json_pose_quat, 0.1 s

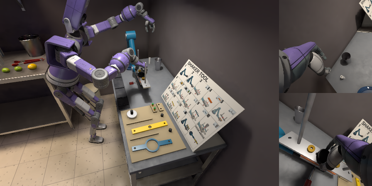R 562 -72 166, -1 0 -100, 97 24 -1, 35, tips 16 11 124, 15 79 125, 6 44 63, -10 43 56. L 645 372 361, 0 0 -100, -98 18 0, 20, tips 16 -22 124, 15 -72 126, 6 -43 74, -10 -40 66. Base. Camera 557 -1034 796, -1 76 -65, 100 1 -1
{"right": {"position": [0.562, -0.072, 0.166], "rotation": [0.002, -0.615, -0.788, 0.004], "gripper": 0.035, "thumb": [0.016, 0.011, 0.124], "index": [0.015, 0.079, 0.125], "middle": [0.006, 0.044, 0.063], "ring": [-0.010, 0.043, 0.056]}, "left": {"position": [0.645, 0.372, 0.361], "rotation": [0.001, -0.638, 0.770, -0.001], "gripper": 0.020, "thumb": [0.016, -0.022, 0.124], "index": [0.015, -0.072, 0.126], "middle": [0.006, -0.043, 0.074], "ring": [-0.010, -0.040, 0.066]}, "base": [0.000, 0.000, 0.000]}

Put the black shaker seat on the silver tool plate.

{"right": {"position": [0.562, -0.072, 0.165], "rotation": [0.003, -0.615, -0.788, 0.004], "gripper": 0.040, "thumb": [0.015, 0.008, 0.124], "index": [0.015, 0.083, 0.125], "middle": [0.006, 0.045, 0.063]}, "left": {"gripper": 0.021, "index": [0.015, -0.072, 0.125], "ring": [-0.010, -0.041, 0.065]}}
